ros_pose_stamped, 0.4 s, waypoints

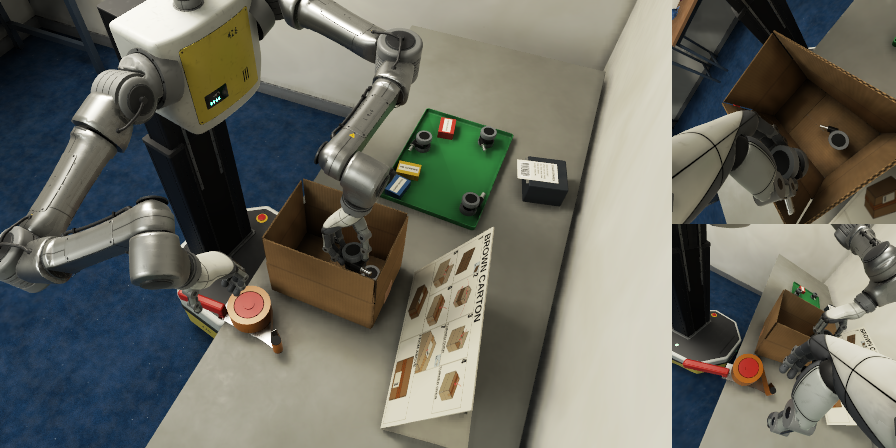R 462 -423 1082, -2 -17 -98, 11 98 -17, 60, tips 12 13 134, 25 89 135, 6 89 136, -11 89 131. L 610 -141 1011, 47 -14 -87, 88 16 45, 35, tips 15 -26 134, 25 -76 135, 6 -77 135, -11 -72 131. Base. Camera 964 -681 1992, -36 48 -80, 81 59 -1
right_pose: {position: {x: 0.4618, y: -0.4233, z: 1.0825}, orientation: {x: -0.055, y: -0.995, z: 0.087, w: 0.006}}
right_gripper: {position: 0.0599}
right_thumb: {thumb_x: 0.0124, thumb_y: 0.0130, thumb_z: 0.1339}
right_index: {index_x: 0.0246, index_y: 0.0890, index_z: 0.1352}
right_middle: {middle_x: 0.0064, middle_y: 0.0892, middle_z: 0.1357}
right_ring: {ring_x: -0.0111, ring_y: 0.0892, ring_z: 0.1315}
left_pose: {position: {x: 0.6103, y: -0.1408, z: 1.0107}, orientation: {x: 0.638, y: 0.726, z: 0.107, w: 0.231}}
left_gripper: {position: 0.0345}
left_thumb: {thumb_x: 0.0145, thumb_y: -0.0257, thumb_z: 0.1337}
left_index: {index_x: 0.0251, index_y: -0.0762, index_z: 0.1352}
left_middle: {middle_x: 0.0062, middle_y: -0.0766, middle_z: 0.1348}
left_ring: {ring_x: -0.0112, ring_y: -0.0717, ring_z: 0.1314}
base: {forward: 0.0000, left: 0.0000, turn_left: 0.000}

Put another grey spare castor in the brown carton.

right_pose: {position: {x: 0.4615, y: -0.4237, z: 1.0824}, orientation: {x: -0.055, y: -0.995, z: 0.087, w: 0.005}}
right_thumb: {thumb_x: 0.0129, thumb_y: 0.0130, thumb_z: 0.1339}
right_index: {index_x: 0.0245, index_y: 0.0889, index_z: 0.1352}
right_middle: {middle_x: 0.0064, middle_y: 0.0896, middle_z: 0.1358}
right_ring: {ring_x: -0.0111, ring_y: 0.0890, ring_z: 0.1315}
left_pose: {position: {x: 0.6091, y: -0.1408, z: 0.8931}, orientation: {x: 0.638, y: 0.726, z: 0.107, w: 0.233}}
left_gripper: {position: 0.0203}
left_thumb: {thumb_x: 0.0165, thumb_y: -0.0458, thumb_z: 0.1286}
left_index: {index_x: 0.0236, index_y: -0.0678, index_z: 0.1332}
left_middle: {middle_x: 0.0060, middle_y: -0.0689, middle_z: 0.1324}
left_ring: {ring_x: -0.0112, ring_y: -0.0720, ring_z: 0.1315}
base: {forward: 0.0001, left: -0.0001, turn_left: 0.000}
